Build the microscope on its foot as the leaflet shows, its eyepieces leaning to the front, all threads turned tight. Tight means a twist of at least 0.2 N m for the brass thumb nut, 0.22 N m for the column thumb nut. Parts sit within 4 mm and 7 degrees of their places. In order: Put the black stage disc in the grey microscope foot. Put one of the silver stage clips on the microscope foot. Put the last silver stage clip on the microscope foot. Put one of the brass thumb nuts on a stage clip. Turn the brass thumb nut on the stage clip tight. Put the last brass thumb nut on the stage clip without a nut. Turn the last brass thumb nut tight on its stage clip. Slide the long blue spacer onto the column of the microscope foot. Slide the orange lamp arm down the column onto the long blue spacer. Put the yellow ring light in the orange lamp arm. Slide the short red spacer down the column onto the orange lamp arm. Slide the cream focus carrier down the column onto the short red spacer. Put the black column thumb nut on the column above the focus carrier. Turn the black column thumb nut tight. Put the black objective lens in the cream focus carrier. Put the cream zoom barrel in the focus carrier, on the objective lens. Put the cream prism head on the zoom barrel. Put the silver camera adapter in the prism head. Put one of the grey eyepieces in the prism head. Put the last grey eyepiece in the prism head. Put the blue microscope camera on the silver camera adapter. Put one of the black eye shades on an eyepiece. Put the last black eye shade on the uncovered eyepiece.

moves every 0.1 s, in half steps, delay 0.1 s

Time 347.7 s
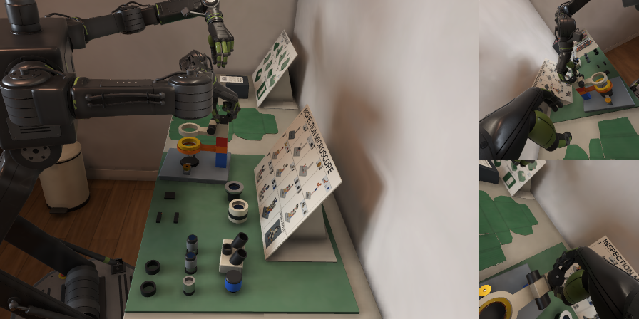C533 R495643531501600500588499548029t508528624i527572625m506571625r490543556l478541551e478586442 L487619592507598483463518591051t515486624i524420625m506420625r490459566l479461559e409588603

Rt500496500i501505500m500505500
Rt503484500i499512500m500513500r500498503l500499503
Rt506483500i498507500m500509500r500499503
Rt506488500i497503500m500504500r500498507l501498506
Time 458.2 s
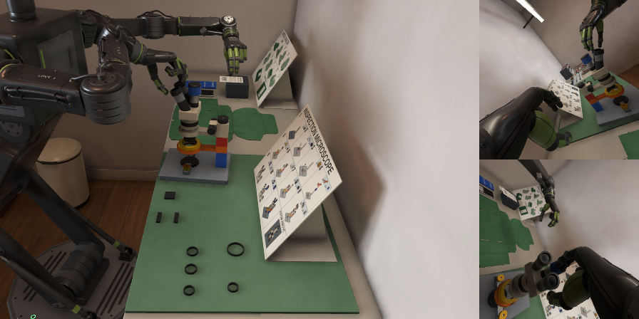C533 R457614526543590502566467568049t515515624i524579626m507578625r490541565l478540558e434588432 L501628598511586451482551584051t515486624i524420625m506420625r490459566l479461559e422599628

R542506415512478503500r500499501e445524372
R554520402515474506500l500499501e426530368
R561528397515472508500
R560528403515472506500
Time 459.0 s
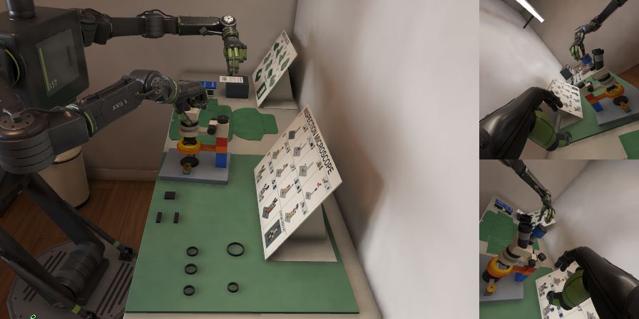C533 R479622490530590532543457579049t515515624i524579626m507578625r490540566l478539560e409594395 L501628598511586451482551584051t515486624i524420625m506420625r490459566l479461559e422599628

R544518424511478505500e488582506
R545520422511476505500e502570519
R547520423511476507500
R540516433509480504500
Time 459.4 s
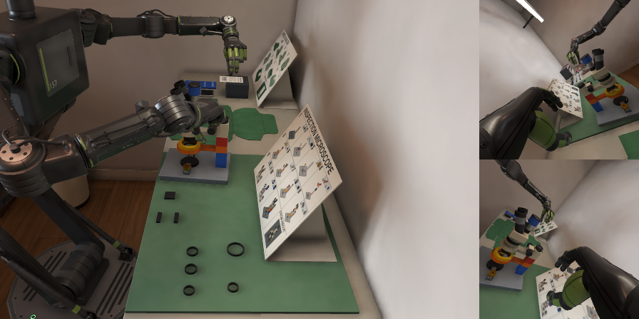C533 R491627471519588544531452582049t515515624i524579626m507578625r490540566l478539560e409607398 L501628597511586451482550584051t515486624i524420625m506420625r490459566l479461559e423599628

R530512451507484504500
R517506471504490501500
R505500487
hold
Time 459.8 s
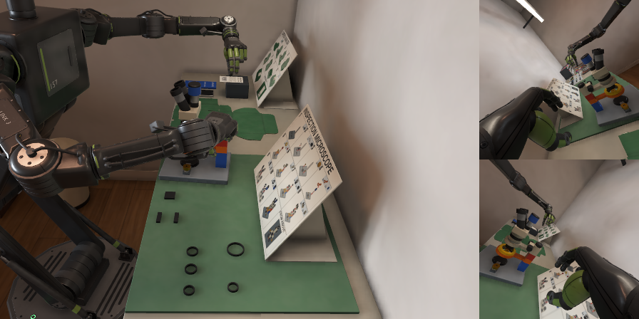C533 R494628466515586548526450582049t515515624i524579626m507578625r490540566l478539560e412609401 L501628597511586451482550584051t515486624i524420625m506420625r490459566l479461559e422599628

hold
L495500495
L484512480498504500500
L470528462494508499500
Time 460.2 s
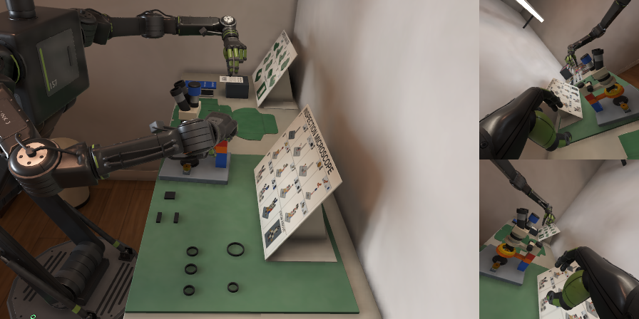C533 R494628466516587548526450582049t515515624i524579626m507578625r490540566l478539560e412609401 L500629596510586450483551584051t515486624i524420625m506420625r490459566l479461559e421599629

L454546442488512497500
L443558427484514498500e467538511
L436564421484514498500e470554505
L435566419484516498500e470564497
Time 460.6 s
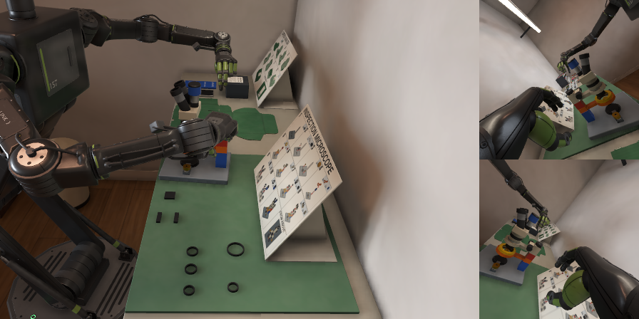C533 R494628466516587547526450582049t515515624i524579626m507578625r490540566l478539560e412609401 L487643579506580440493560579051t515486624i524420625m506420625r490459566l479461559e414607632

L433566417484516498500e474572488
L435568417484516500500e474582478
L440562420485514501500e480578473
L450556425488512499500e487560474
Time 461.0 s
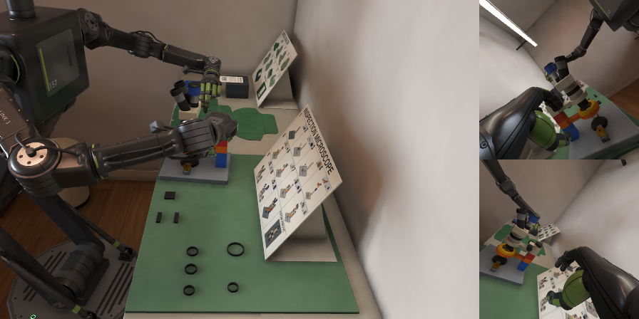C533 R494628466516587547527450582049t515515624i524579626m507578625r490540566l478539560e412609401 L474657561499572431502569572051t515486624i524420625m506420625r490459566l479461559e408622628

L465540437492508500500
L480524452
L491510475500502500500
hold
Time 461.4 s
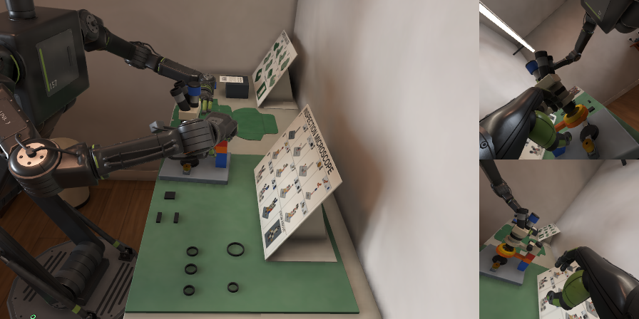C533 R494628466516587548527450582049t515515624i524579626m507578625r490540566l478539560e412609401 L470662553496571429504571571051t515486624i524420625m506420625r490459566l479461559e408628625

hold
L498498500
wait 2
L497498497
L494498492
L492500490
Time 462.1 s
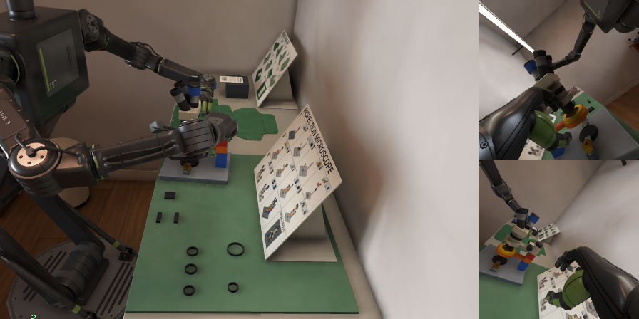C533 R494628466516587548527450582049t515515624i524579626m507578625r490540566l478539560e412609401 L470662553496571429504571571051t515486624i524420625m506420625r490459566l479461559e408628625

L492500490
L494498490
L496498493
L497498493
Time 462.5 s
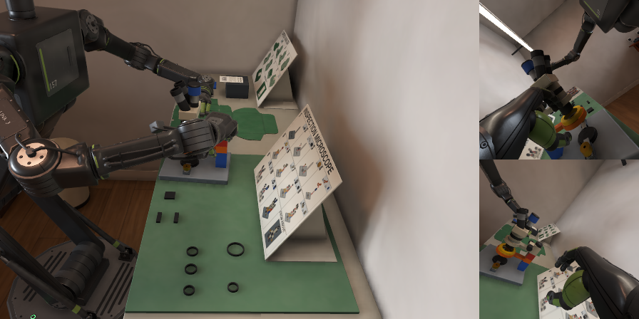C533 R494628466516587548527450582049t515515624i524579626m507578625r490540566l478539560e412609401 L469662551496571429504571571051t515486624i524420625m506420625r490459566l479461559e407629625

L497498493
L497498493
hold
Li500499501
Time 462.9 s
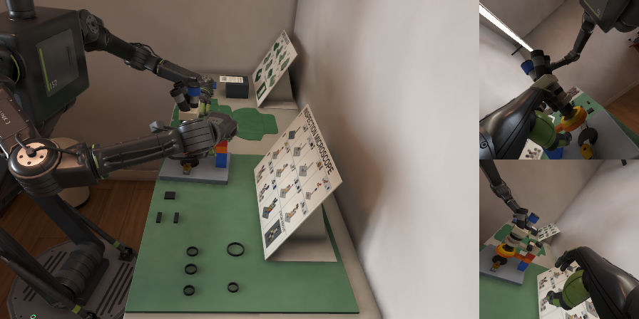C533 R494628466516587547527450582049t515515624i524579626m507578625r490540566l478539560e412609401 L469662550496571429504571571050t515486624i524421625m506421625r490459566l479461559e407629625

Lm500499500
hold
L498498508i500498500
L500496527
L499490547
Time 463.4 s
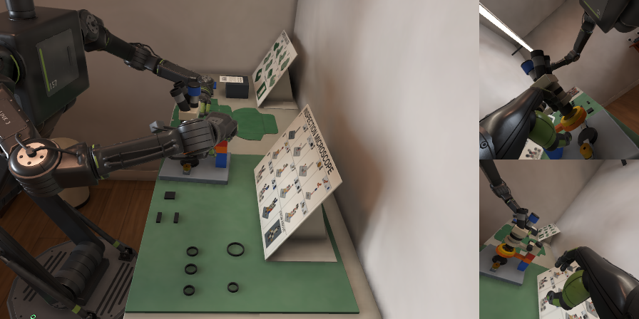C533 R494628466516587548527450582049t515515624i524579626m507578625r490540566l478539560e412609401 L469662553496571429504571571051t515486624i524420626m506420625r490459566l479461559e407628625

L499482557e489494510
L499470566e489490512
L500454578i500501500e491486512
L503444585e494476515
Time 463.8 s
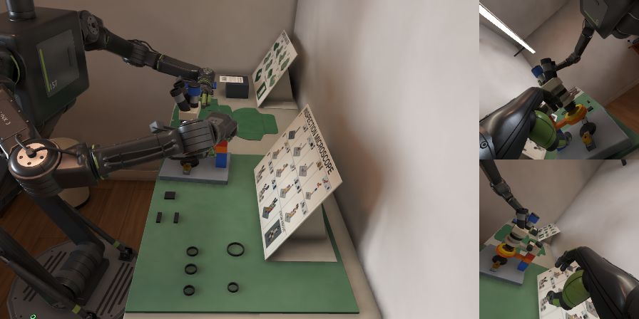C533 R494628466516587547526450582049t515515624i524579626m507578625r490540566l478539560e412609401 L470656567497571429504571571051t515486624i524420626m506420625r490459566l479461559e404626628

L501444584e498484510
L499452574
L499464555
L501474533
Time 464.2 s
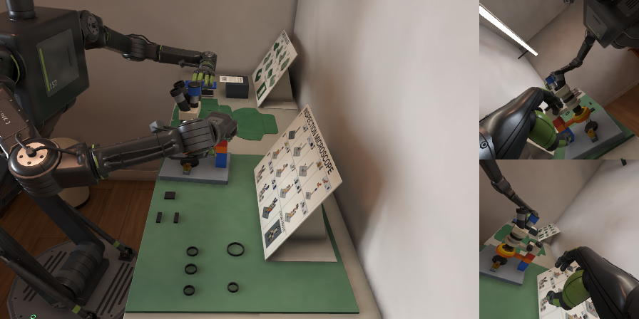C533 R494628466516587547527450582049t515515624i524579626m507578625r490540566l478539560e412609401 L470646583497571429504571571051t515486624i524421626m506420625r490459566l479461559e404622631

hold
L498496500500500500500
L497498497
hold
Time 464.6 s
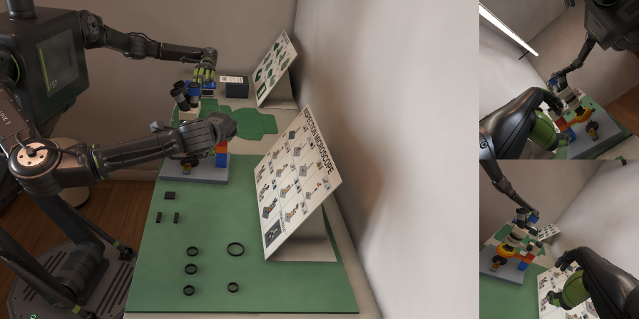C533 R494628466516587548527450582049t515515624i524579626m507578625r490540566l478539560e412609401 L471645585496571429504571570051t515486624i524421626m506420625r490459566l479461559e404621631

hold
hold
hold
hold
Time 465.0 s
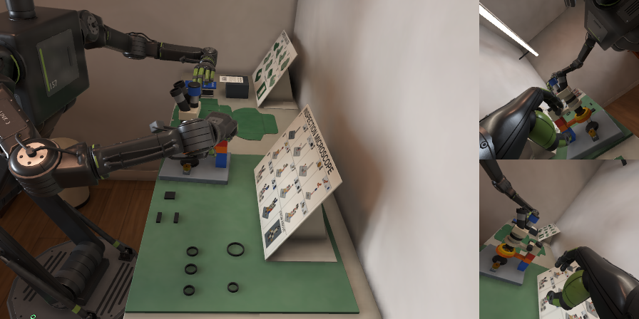C533 R494628466516587547527450582049t515515624i524579626m507578625r490540566l478539560e412609401 L471645585496571429504571570051t515486624i524421626m506420625r490459566l479461559e404621631

hold
hold
hold
hold
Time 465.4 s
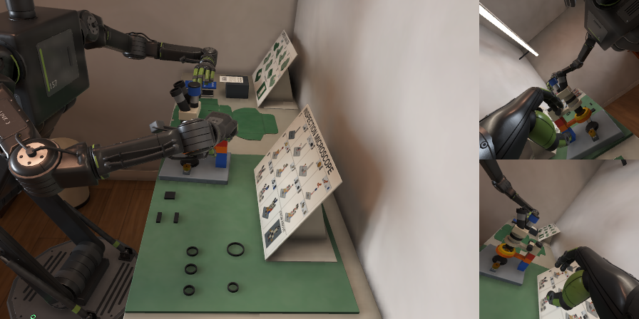C533 R494628466516587547527450582049t515515624i524579626m507578625r490540566l478539560e412609401 L471645585496571429504571571051t515486624i524421626m506420625r490459566l479461559e404621631

done
